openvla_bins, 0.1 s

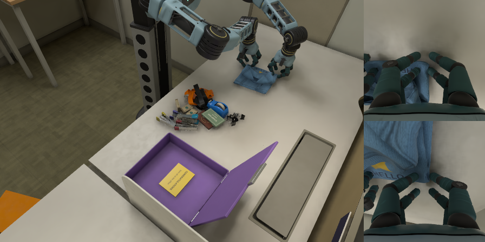R 329 -285 1268, 23 54 81, -84 -30 44, 19, tips 19 -18 131, 19 17 131, -19 17 131, -19 -17 131. L 454 -232 1225, 1 47 88, 85 47 -26, 14, tips 19 16 130, 19 -14 130, -19 -16 130, -19 15 130. Base. Camera 1563, 0 -64 -77

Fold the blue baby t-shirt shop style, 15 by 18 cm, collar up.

128 129 128 128 128 128 3 128 132 127 128 122 126 128 123 126 128 134 126 128 128 128 128 128 128 39 128 127 128 128 128 128 128 128 128 128 127 128 128 128 128
